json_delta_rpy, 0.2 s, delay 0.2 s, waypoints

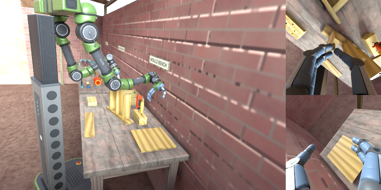R 474 -494 321, -65 -49 -58, -35 87 -35, 94, tips 0 -56 145, 12 55 147, -12 55 147. L 514 87 288, 0 0 -100, 38 -93 0, 1, tips 0 10 146, 12 -9 147, -12 -8 147. Base. Camera -457 -1317 745, 66 68 -31, 73 -67 8

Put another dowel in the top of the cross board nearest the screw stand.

{"right": {"position": {"x": 0.0, "y": 0.6, "z": 0.2}, "thumb": {"thumb_x": 0.0, "thumb_y": -0.6, "thumb_z": 0.6}, "index": {"index_x": 0.0, "index_y": -0.4, "index_z": 0.0}, "middle": {"middle_x": 0.0, "middle_y": 0.3, "middle_z": 0.0}}, "left": {"position": {"x": -2.4, "y": 0.2, "z": -2.6}, "grip": 0.00, "thumb": {"thumb_x": 0.0, "thumb_y": -1.8, "thumb_z": -0.6}, "index": {"index_x": 0.0, "index_y": 3.0, "index_z": -1.0}, "middle": {"middle_x": 0.0, "middle_y": -0.6, "middle_z": -0.1}}, "base": {"forward": 0.2, "left": 0.5, "turn_left": 0.0}}
